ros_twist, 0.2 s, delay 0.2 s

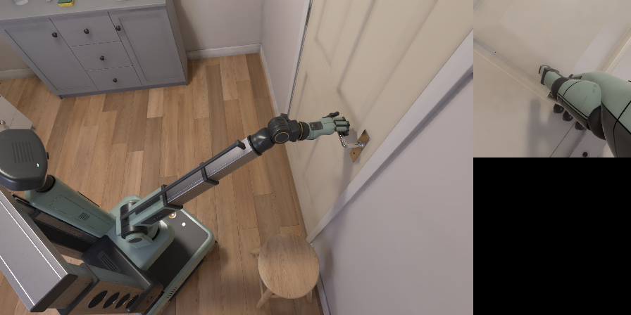R 741 -523 974, 44 -46 -77, 55 -54 64, 0, tips 64 95 80, 23 81 105, 4 84 111, -13 78 106. Camera 100 -618 1764, 38 35 -86, 63 -78 -4

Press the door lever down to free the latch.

twist: {linear: {x: -0.020, y: -0.018, z: -0.036}, angular: {x: -0.31, y: 0.31, z: 0.00}}
gripper: {position: 0.000}
thumb: {thumb_x: 0.000, thumb_y: 0.000, thumb_z: 0.000}
index: {index_x: 0.000, index_y: 0.000, index_z: 0.000}
middle: {middle_x: 0.000, middle_y: 0.000, middle_z: 0.000}
ring: {ring_x: 0.000, ring_y: 0.000, ring_z: 0.000}
